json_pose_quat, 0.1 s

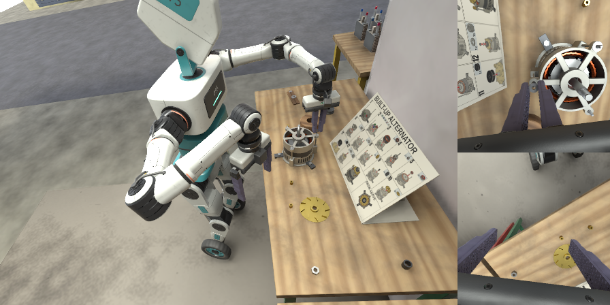R 359 -299 248, 0 0 -100, 40 91 0, 128. L 535 88 150, 0 0 -100, -92 -39 0, 16. Base. Camera 521 -756 887, -32 63 -71, 94 29 -16
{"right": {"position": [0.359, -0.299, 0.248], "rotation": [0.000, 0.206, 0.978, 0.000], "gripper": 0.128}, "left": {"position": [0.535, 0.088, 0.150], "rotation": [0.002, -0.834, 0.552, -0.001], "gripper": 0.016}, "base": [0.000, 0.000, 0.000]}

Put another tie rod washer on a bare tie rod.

{"left": {"position": [0.534, 0.089, 0.148], "gripper": 0.000}}
